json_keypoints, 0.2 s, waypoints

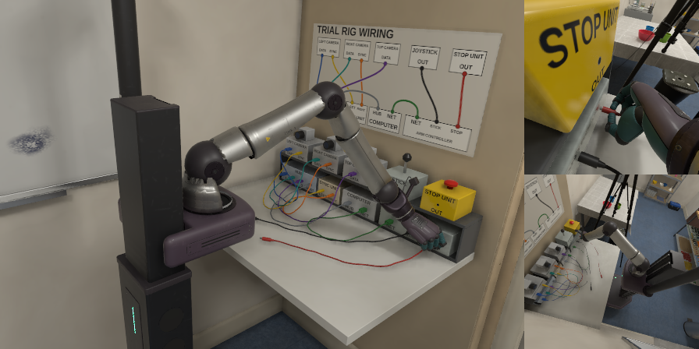R 674 -304 35, 47 -4 -88, -3 -100 4, 0, tips 16 37 106, 18 57 108, 6 46 62, -10 44 56, -22 42 51. Base. Camera -447 -806 683, 60 71 -36, 77 -64 4
{"arm": {"points": [617.1, -299.3, 140.9, 674.0, -294.5, 34.9, 673.5, -314.5, 35.6], "thumb": [16.1, 37.0, 106.2], "index": [18.4, 56.8, 108.4], "middle": [6.4, 45.7, 62.2], "ring": [-10.3, 43.8, 55.8], "little": [-22.1, 41.8, 50.8]}, "base": [0.0, 0.0, 0.000]}

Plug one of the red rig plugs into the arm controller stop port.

{"arm": {"points": [621.2, -315.5, 143.4, 679.6, -290.2, 41.2, 679.3, -310.0, 38.1], "thumb": [20.4, 58.2, 91.0], "index": [23.5, 34.3, 91.0], "middle": [6.4, 45.7, 62.3], "ring": [-10.4, 43.9, 55.7], "little": [-22.3, 41.7, 50.9]}}
